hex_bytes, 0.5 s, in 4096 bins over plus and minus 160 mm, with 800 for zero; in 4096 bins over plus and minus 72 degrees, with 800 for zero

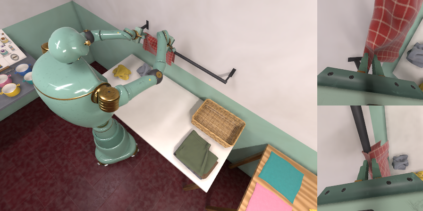R 142 809 996, 37 81 45, -52 58 -63, 12. L -66 817 1160, 56 49 67, -31 87 -38, 13. Base. Camera 1288, 5 86 51, 100 -6 0

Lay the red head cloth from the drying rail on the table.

8007FC7CC8048007FEEFB8048017D07F87FD803EFC800800800
